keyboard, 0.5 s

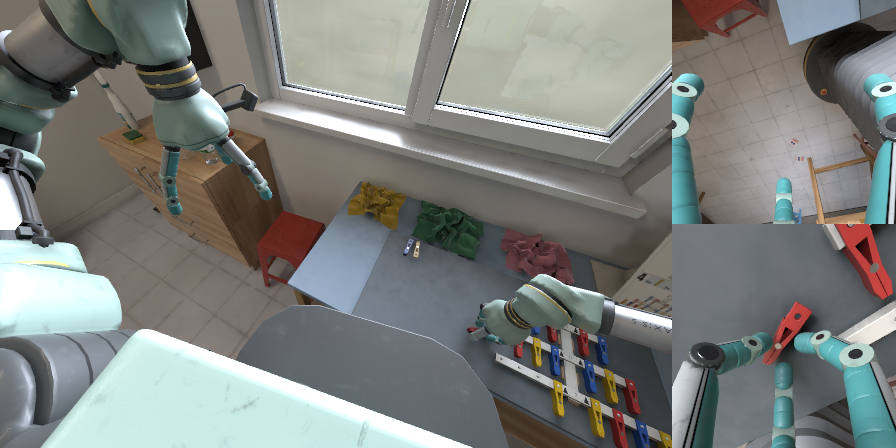R 388 639 165, 0 100 4, -14 3 -99, 25, tips 0 -20 147, 17 10 147, -19 11 147. L -199 256 309, 0 100 0, 96 0 -28, 142, tips 0 82 147, 71 -41 147, -71 -41 147. Base. Camera 675, 0 76 65, 100 0 0

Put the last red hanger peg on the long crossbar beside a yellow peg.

R> f7 x25 thumb 0 10 -5 index -13 -8 -6 middle 12 -6 -6
